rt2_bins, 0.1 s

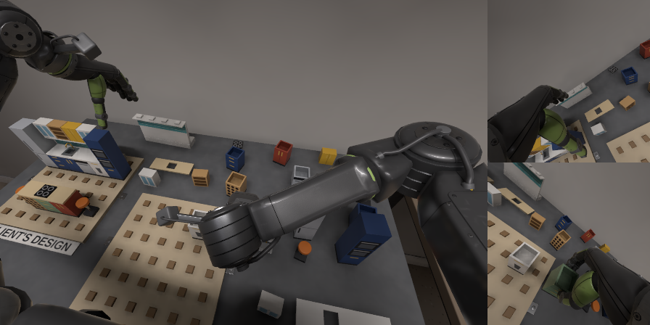R 315 78 125, 0 0 -100, 100 1 0, 43, tips 15 17 124, 24 75 125, 6 75 125, -10 42 56, -22 42 51. L 461 399 295, -1 0 -100, -100 -1 1, 96, tips 15 12 123, 21 -106 124, 4 -106 125, -13 -107 122, -28 -104 102. Base. Head 12 47. Camera 100 21 578, 67 14 -73, 21 -98 0

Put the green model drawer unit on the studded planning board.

0 127 128 128 128 128 128 178 128 128 128 128 128 128 128 128 128 128 128 128 128 128 128 128 128 128 128 128 128 0 128 128 128 128 128 128 128 128 128 128 128 128 128 128 128 128 128 128 128 128
